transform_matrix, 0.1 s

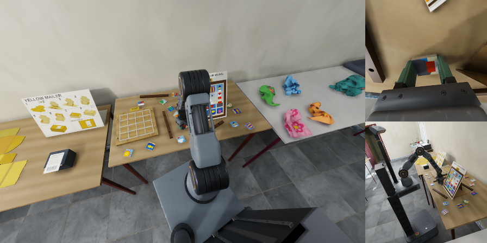R 460 -125 16, 0 -1 -100, 17 -98 1, 48. Base. Camera 5 130 753, 53 -29 -80, -48 -88 0
matrix: 0.985 0.174 -0.003 0.460 0.174 -0.985 -0.008 -0.125 -0.004 0.007 -1.000 0.016; gripper: 0.048
base: 0.000 0.000 0.000

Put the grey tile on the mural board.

matrix: 0.984 0.179 -0.003 0.460 0.179 -0.984 -0.008 -0.124 -0.004 0.007 -1.000 0.019; gripper: 0.041
